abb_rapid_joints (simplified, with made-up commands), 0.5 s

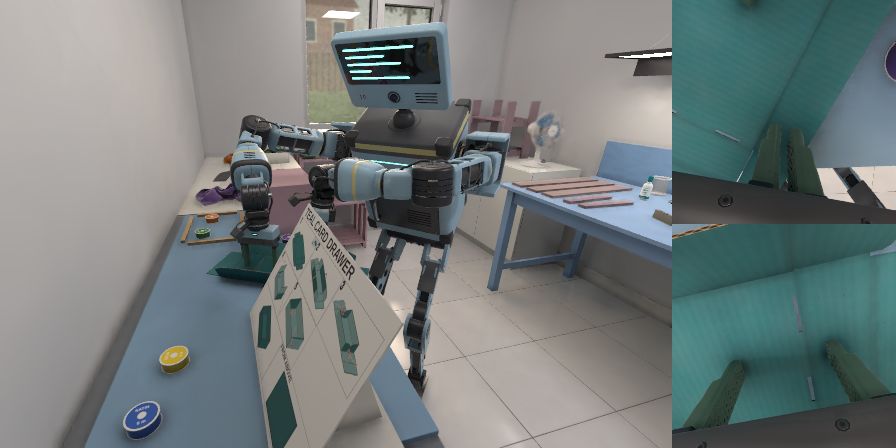R joints 138 38 -128 95 -76 63 29, 541 -254 28, -1 0 -100, 33 -95 0, 80. L joints 120 -7 -95 90 86 -80 40, 406 -145 71, 7 -10 -99, -84 -54 0, 8. Torso joints 371. Base. Camera 1154 383 509, -79 -48 -38, -53 85 1
T_ROB_R: MoveAbsJ [137.9,38.5,-128.3,94.8,-75.9,63.4,28.8], v10, fine, tool0;
T_ROB_R: g_MoveTo 80.3;
T_ROB_L: MoveAbsJ [120.4,-6.7,-94.6,89.9,86.3,-79.9,39.8], v10, fine, tool0;
T_ROB_L: g_MoveTo 8.3;
Set_torso [370.5];
Set_base [0.0,0.0,0.0];

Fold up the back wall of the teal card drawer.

T_ROB_R: MoveAbsJ [134.2,39.0,-125.9,93.5,-78.5,63.6,28.9], v30, fine, tool0;
T_ROB_L: MoveAbsJ [120.2,-13.7,-94.7,88.4,90.9,-84.4,31.1], v150, fine, tool0;
T_ROB_L: g_MoveTo 0.3;
Set_base [0.0,0.1,0.0];
